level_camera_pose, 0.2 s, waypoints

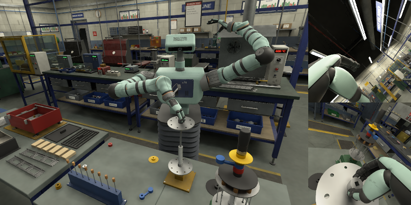R 114 420 765, 27 96 7, 24 0 -97, 20, tips 14 21 104, 20 53 105, 5 55 105. L 400 21 1313, -69 50 52, 38 87 -33, 81, tips 13 10 103, 18 -89 104, 3 -90 105. Base. Camera 812, -2 39 92, 100 4 0
R529605441527596507524500403020t500500500i500500500m500500500 L600505578431550552538587467081t500500500i500500500m500500500 B500500500

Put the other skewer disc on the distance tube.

R529608441527596507524500403006t502521493i498489496m499489496
